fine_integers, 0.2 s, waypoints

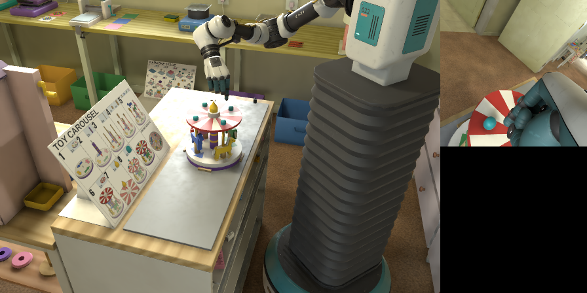R 384 -271 1021, -4 21 -98, 27 94 19, 0, tips 21 44 80, 18 48 125, 6 43 74, -10 40 67, -22 38 60. Base. Camera 986 742 1652, -41 -71 -58, -87 50 0
38440,-27138,102134,-4075,-30259,-3154,0,2109,4430,8038,1755,4776,12456,637,4334,7398,-1013,4003,6658,-2210,3830,5969,0,0,0

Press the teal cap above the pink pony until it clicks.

39564,-28438,102198,-6484,-29991,-3270,0,2106,4445,8044,1680,4801,12421,639,4334,7389,-986,3970,6680,-2201,3832,5960,0,5,1
